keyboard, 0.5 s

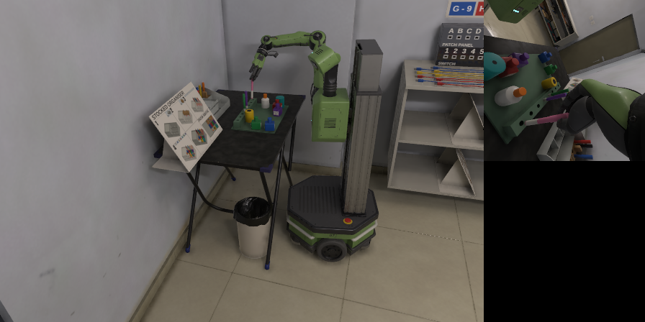R 17 749 2096, -51 86 -4, -8 -10 -99, 7, tips 15 35 124, 24 58 125, 6 56 125, -10 41 59. Base. Camera 1628, -3 53 85, 100 6 0

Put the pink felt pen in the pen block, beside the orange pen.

> a1 r9 x7
